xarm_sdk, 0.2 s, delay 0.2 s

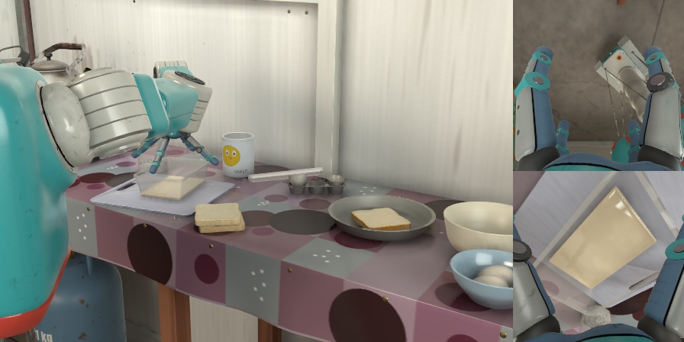R 633 -372 62, 0 1 -100, 47 88 1, 126, tips 0 -105 99, 104 0 100, 0 104 101, -104 0 100. L 418 -33 229, 0 0 -100, 0 -100 0, 126, tips 0 73 123, 73 0 123, 0 -73 123, -73 0 123. Camera -739 -350 456, 95 -15 -29, -16 -99 -1
right.set_servo_cartesian([633.2, -371.9, 61.8, 179.5, -0.3, 152.2])
right.set_gripper_position(850)
right.move_thumb(0.0, -104.8, 99.1)
right.move_index(104.0, 0.0, 100.3)
right.move_middle(0.0, 103.6, 100.7)
right.move_ring(-103.9, 0.0, 100.3)
left.set_servo_cartesian([418.0, -33.3, 228.9, -180.0, 0.1, 0.1])
left.set_gripper_position(850)
left.move_thumb(0.0, 72.7, 123.1)
left.move_index(72.8, 0.0, 123.1)
left.move_middle(0.0, -72.8, 123.1)
left.move_ring(-72.8, 0.0, 123.1)

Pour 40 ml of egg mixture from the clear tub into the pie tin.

right.set_servo_cartesian([632.5, -370.9, 45.0, 179.5, -0.4, 152.2])
right.move_thumb(0.0, -105.0, 98.4)
right.move_index(105.3, 0.0, 98.5)
right.move_middle(0.0, 105.1, 98.7)
right.move_ring(-105.3, 0.0, 98.6)
left.set_servo_cartesian([418.0, -33.1, 228.8, -180.0, 0.1, 0.1])
